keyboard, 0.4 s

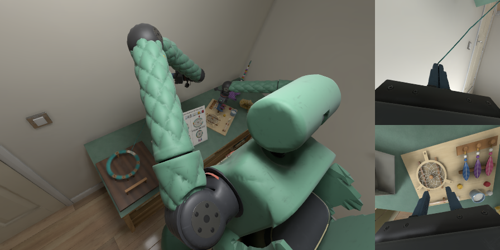R 433 960 1044, 0 100 -1, 48 1 88, 41. L -42 635 903, -96 26 10, -12 -5 -99, 1. Base. Camera 1130, 12 76 64, 99 -16 0

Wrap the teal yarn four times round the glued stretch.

L> d21 r38 w38 k4 e6 j6 x1
